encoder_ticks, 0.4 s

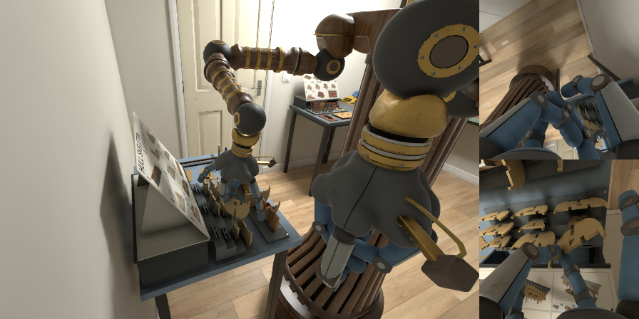R joints 20 94 -105 110 81 -84 55, 599 -6 177, 13 -17 -98, 81 59 1, 0, tips 0 -8 178, 123 0 174, 0 10 178, -116 0 177. L joints 73 93 -79 115 98 -99 -117, 581 412 357, -1 0 -100, 94 35 -1, 5, tips 0 18 167, -25 0 113, -1 -7 177, 15 0 151. Torso joints 386. Base. Camera 812 545 645, -36 -80 -49, -92 39 4
2281,3119,856,3305,2969,1089,2677,0,0,-8,178,123,0,174,0,10,178,-116,0,177,2878,3109,1148,3355,3157,925,718,5,0,18,167,-25,0,113,-1,-7,177,15,0,151,386,0,0,2048

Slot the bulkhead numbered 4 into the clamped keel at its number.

2324,3135,847,3413,2933,1114,2554,0,0,5,169,115,0,177,0,-10,165,-116,0,177,2877,3111,1150,3354,3160,923,718,3,0,16,165,-26,0,113,0,-8,177,18,0,149,383,0,0,2048
